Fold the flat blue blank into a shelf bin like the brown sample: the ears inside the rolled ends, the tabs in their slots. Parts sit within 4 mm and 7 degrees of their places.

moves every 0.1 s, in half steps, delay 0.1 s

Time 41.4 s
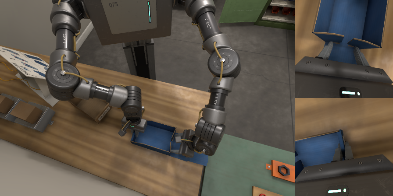C561 R467704310491597476405499532009e421607328 L514705298445581519532500595066e558618345

L459498514
L460498512504500511512
L472500508501500504500
hold
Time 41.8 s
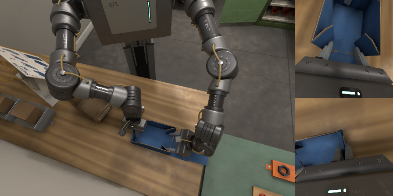C561 R467704310492597477405500532009e421607328 L508705301436574522533500595070e557621346

hold
L498500498502500502490
L507500495502500500490
L522500489500500500490
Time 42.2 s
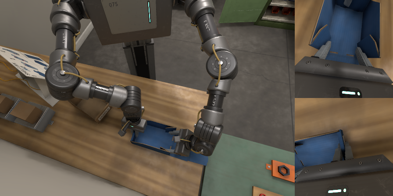C561 R467704310492597477405500532009e421607328 L507705301435573522533500594075e557622346

L543498483500500500490
R500510500502500500500 L567496474500496500460
L591492466502480498460
L608492459503458496460
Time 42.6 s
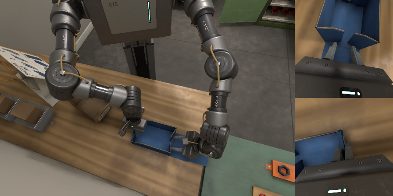C561 R467704310492597477405500533009e421607328 L517704297435573521531500595037e557622346

L617492456503436494470
L615492456503424492500
L604492458503418492500
L594494461503414492500
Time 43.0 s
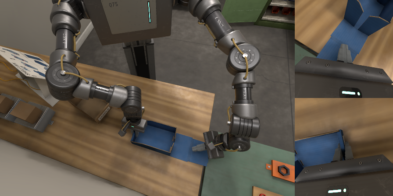C561 R467704310492597477405500532009e421607328 L540702289435576494487497599000e576621352

L578498466504410490500
L564500470504410490500
L548506477503414492500
L537510484501420492500
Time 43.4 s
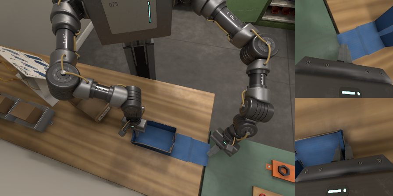C561 R467704310492597477405500533009e421607328 L554702283454580461432497574000e597625367

L522512489501434494500
L509512493501448494500
L503518496503466496500
L501522496502480498500
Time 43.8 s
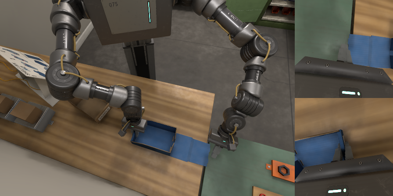C561 R467704310492597477405500533009e421607328 L558704282477582447408500539000e601630373

L500524498500490500500
L500520500
L500512500
hold
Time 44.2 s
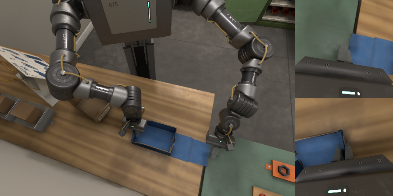C561 R467704310492597477405500533009e421607328 L558707282481582445405500532000e599633373

hold
L496504501
L489502504
L485502506
L485500504
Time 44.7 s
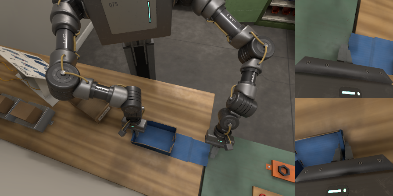C561 R467704310492597477405500533009e421607328 L557707282481582445405500532000e599633373

L489494502
L494482501
L492464501
L488448502
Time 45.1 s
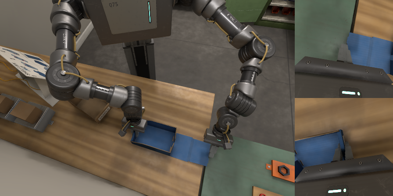C561 R467704310491597477405499532009e421607328 L556705283482582445405500532000e600632373

L479434505
L471424505
L460420510
L453424513
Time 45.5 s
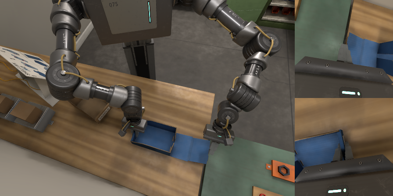C561 R467704310491597477406499533009e421607328 L553691284482582445405500532000e601627372

L460444512
L475472504
L507520493
L535562483
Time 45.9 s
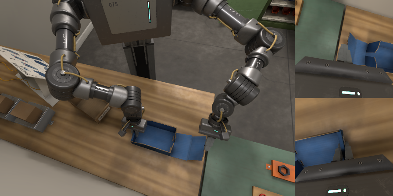C561 R467704310492597477406500533009e421607328 L547682286482582445405500532000e601621370

L550596482
L543602485
L530590489
L517566493
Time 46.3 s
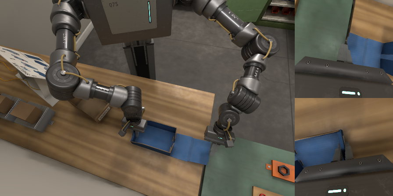C561 R467704310492597477405499532009e421607328 L556699283481582446405500532000e601629372

L513540494
L511524496
L505512497
hold
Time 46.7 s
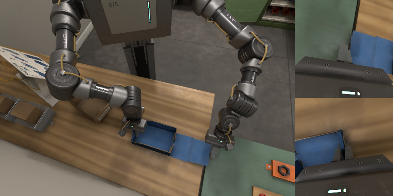C561 R467704310492597477405500532009e421607328 L558707282481582446406500533000e599633373

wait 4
L498504498
hold
hold
L492496501
L485484504
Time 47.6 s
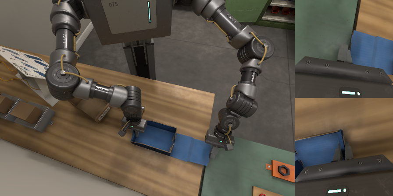C561 R467704310492597477405500532009e421607328 L558707282481582445405500533000e599633373

L483472503
L484464501
L479450503503500507500e507470493
L475436504506500515500
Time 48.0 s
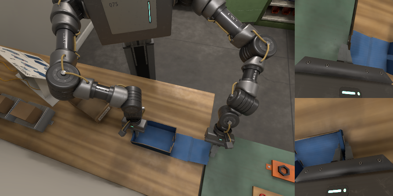C561 R467704310491597477405499532009e421607328 L556701283481582446405500532000e600631373

L470428507508500524500
L464426508510500528500
L460432512510500526500
L453440513510502524500
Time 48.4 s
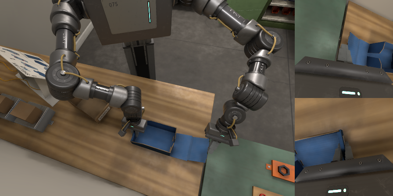C561 R467704310492597477406500533009e421607328 L550687285469581450407483532000e603625372

L449450514513502520500
L445460513515504519513
L443474513517504517500
L447488512519504517536
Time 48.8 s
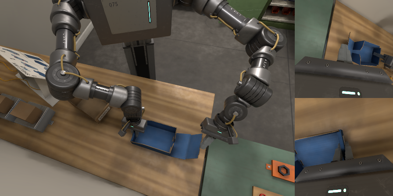C561 R467704310492597477406500533009e421607328 L540677288457579458411468531005e602621370

L452500510519504519500
L456504511519506521535
L456510511517506519500
L456514511518506515527
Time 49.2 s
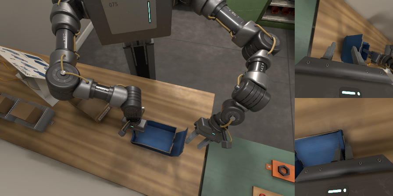C561 R467704310492597477406500533009e421607328 L530677290445577469417452529057e598622366

L454518511515506509500
L454522511512506502509
L456530511509506497500
L458534511507506493500
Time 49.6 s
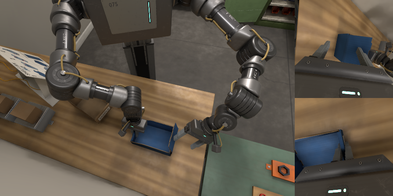C561 R467704310492597477406500533009e421607328 L521680293440577479421445527084e592624362

L458542511506506487500
L454548511505506481495
L456554509504506478500
L460554508503506480500
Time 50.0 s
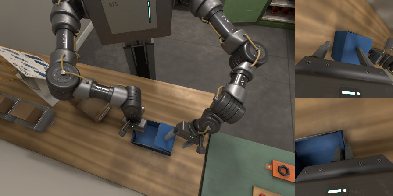C561 R467704310492597477406500533009e421607328 L513688296446583485418451529080e584625358

L466546507504504478500
L473534504502504474500
L482524501497502471500
L492520501493500470494
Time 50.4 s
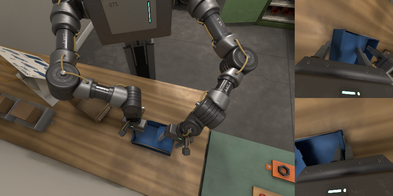C561 R467704310492597477406500533009e421607328 L506696297459590488412464531079e574626352

L500516498490500474500
L507512497492500476483
L515514494492500476500
L515514492492500474490
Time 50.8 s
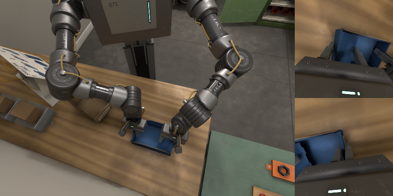C561 R467704310492597477405500533009e421607328 L507698297475595483407481532057e568624350

L517516493492500474490
L515514492494500477480
L513510494493500481500
L509506495496500487490
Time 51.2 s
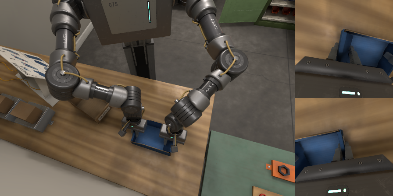C561 R467704310492597477405500533009e421607328 L510701296491597478405499533031e563622347

L511502494499500496483
L513500494502500502500
L511502496502500502490
L507502497500500500491
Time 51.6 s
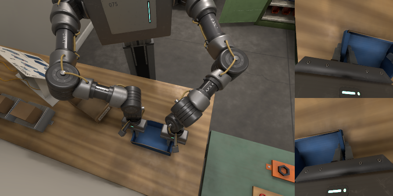C561 R467704310492597477405500533009e421607328 L511701295491597477405499533016e563622347

hold
hold
hold
L498500498500500498496
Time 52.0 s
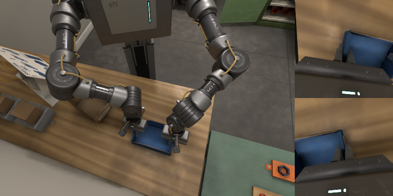C561 R467704310492597477405500532009e421607328 L512701295492597477405499533010e564622348

hold
L498500500500500500504
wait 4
L498512500
L498522500
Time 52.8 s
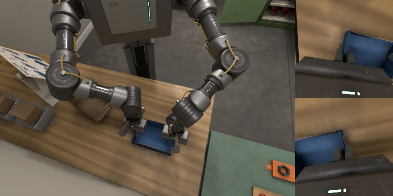C561 R467704310492597477405500532009e421607328 L512701295492597477405500532009e564622347

L498530500
L498538500
L498538500
hold
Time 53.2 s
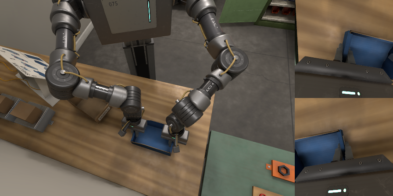C561 R467704310492597477405500533009e421607328 L512701295492597476405501532010e563622348

R500506500 L498524500
R500502500502500500513 L500512500504500501512
L500510500
hold
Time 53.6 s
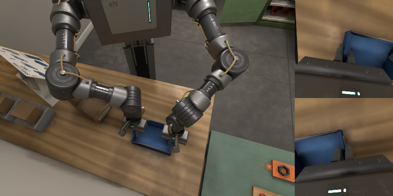C561 R467704310492597477405500533009e421607328 L512702295492597476405500533010e564622348

hold
R498496502498500502500 L500494502498500500500
R499482506491500503500 L501474504491500503500
R501470506485500506500e520472501 L503454505485500506500
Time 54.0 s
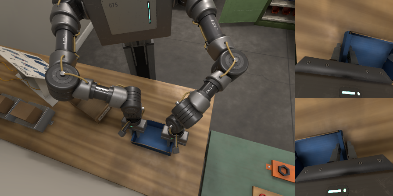C561 R467704310492597476405500533022e421607328 L512702295492597476405500533022e563623348

R503460509476500510500e542458505 L505434507476500508500
R502456511469500513500e567448511 L505428509468500509500
R504452511467500517500e586446520 L505432509464502508500
R502454511470498519487e596446530 L504446511465502506487
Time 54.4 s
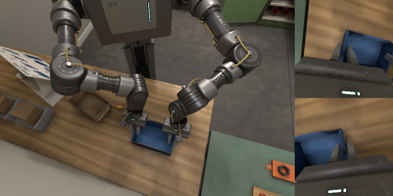C561 R468696312486591460405499533022e428600329 L513689296487590459405501533022e574619351

R503466507477498517500e582460530 L501464506473500502500
R499486504486500512500e559480524 L499486506482500499500
R500494500495500507500e527496510 L498494500
hold
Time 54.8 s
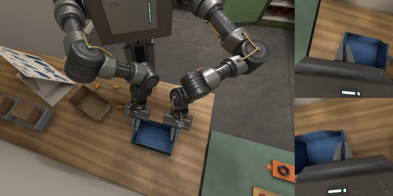C561 R468690313477582447406495532008e443591335 L513683297486582445406506533007e581619354

hold
R498502500500502500492 L500502500500500500493
R500500500
R500502500 L500502500
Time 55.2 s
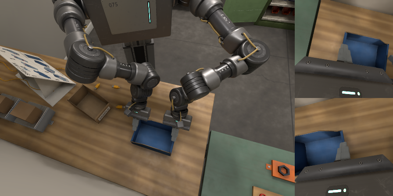C561 R468691313476582448406494533000e444592335 L513683297486582444406506533000e582620355

R500512500 L500512500
R498524500 L500524500
R500530500 L500530502
R500526502 L500526500
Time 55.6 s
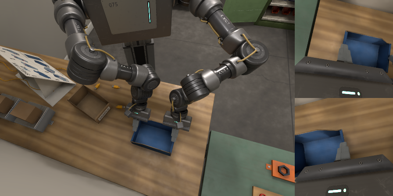C561 R468693313476582448406494533000e445594335 L513686297486582444406506533000e582621355

R500524502 L502526500
L502526500
hold
hold
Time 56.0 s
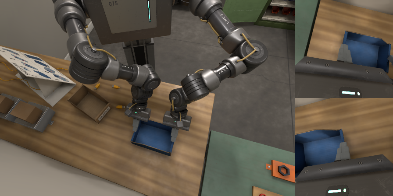C561 R468694313476581446406494533000e445595335 L513686297486580442406506532000e582622356

hold
R500504502503498492500 L502508500507500505500
R499484504502498488520 L502488500511502510520
R495458503502500490500e478446496 L509464497509500508500
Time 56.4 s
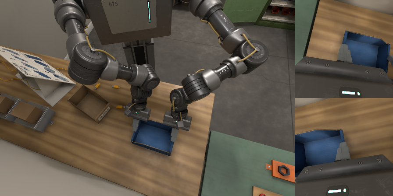C561 R468693313479581446405497532000e445595335 L513686297484581444405503532000e583623356

R489434506501500494540e489416506 L515436496506500503540
R472418520505500497539e478404509 L529418499504500501529
R457412527507500497540e462400510 L545410495504500499536
R444414531509500497532e444404509 L560414490507500497500e533426511
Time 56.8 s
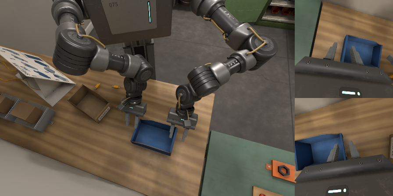C561 R464680315482583447405500532039e441581335 L517673297481583447406500533049e586615356

R440422533509500497533e439406514 L567422487509500495524e534416516
R442440533511500498500e437424512 L567440487511500498500e531428519
R448458530508502499500e446446509 L558456491509500497500e525446518
R468478519506502499500e465472504 L535478496e514468510
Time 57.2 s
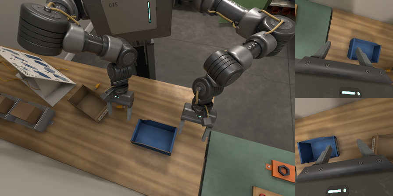C561 R453666321484586452405500532079e429563338 L530659294483586452406500533080e592600359

R487492506 L514492498
hold
hold
R500502500
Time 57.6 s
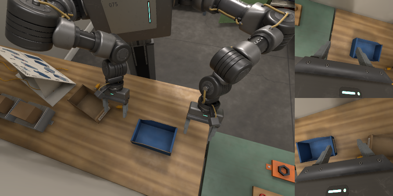C561 R450664323484587454406500533079e425559338 L533657294484587453406500533080e594596361

hold
R500500502
R497500504 L498498502
R497500504
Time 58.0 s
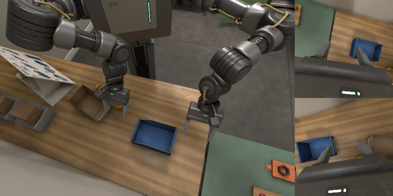C561 R450664323484587454406500533079e425559338 L533657294484587453406500533080e594596361

hold
hold
hold
hold
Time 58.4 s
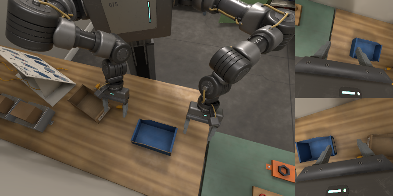C561 R450664323484587454406500533079e425559338 L533657294484587453406500533080e594596361

hold
hold
hold
hold
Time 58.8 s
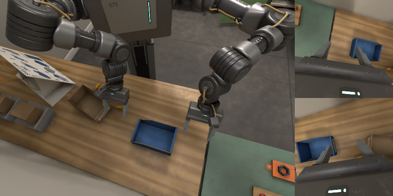C561 R450664323484587454406500533079e425559338 L533657294484587453406500533080e594596361

done
